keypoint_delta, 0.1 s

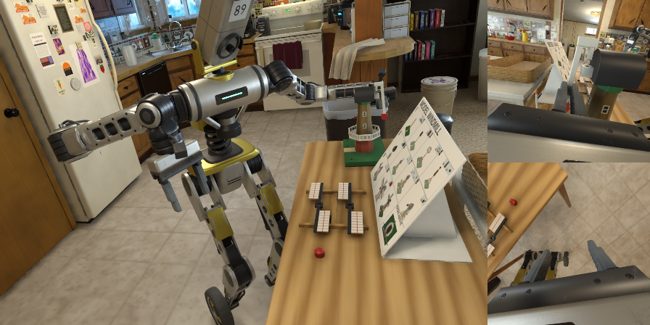R -184 393 671, 15 98 -9, -73 5 -68, 70. L 443 432 1210, -21 0 -98, -97 10 21, 8. Base. Camera 624, -7 43 90, 99 16 0

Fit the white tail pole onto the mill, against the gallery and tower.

R500500500 L499509500507499498493501502 B500500500
